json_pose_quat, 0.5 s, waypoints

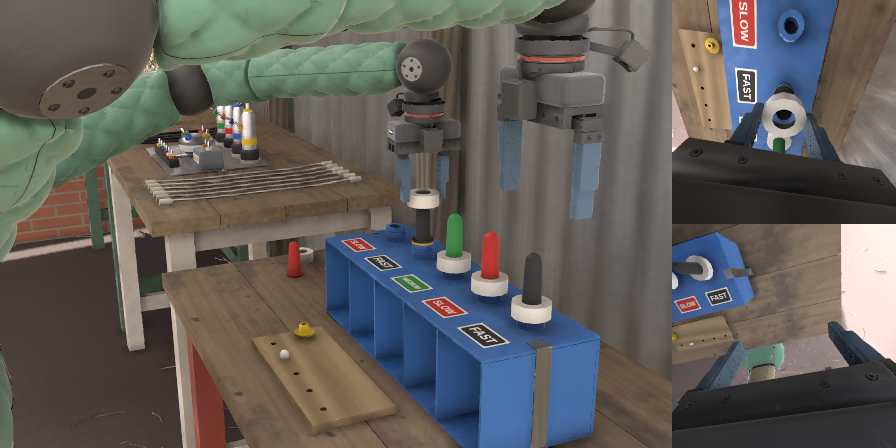R 721 -439 399, 0 0 -100, 0 -100 0, 110. L 849 64 263, 0 0 -100, 99 -13 0, 52. Base. Camera 237 -1101 611, 35 89 -29, 93 -37 -2
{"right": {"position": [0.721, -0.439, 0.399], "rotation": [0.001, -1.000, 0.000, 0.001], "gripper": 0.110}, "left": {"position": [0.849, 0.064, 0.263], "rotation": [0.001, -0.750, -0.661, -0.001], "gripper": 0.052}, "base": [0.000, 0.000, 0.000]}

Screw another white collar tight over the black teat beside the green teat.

{"left": {"position": [0.850, 0.065, 0.206], "gripper": 0.043}}
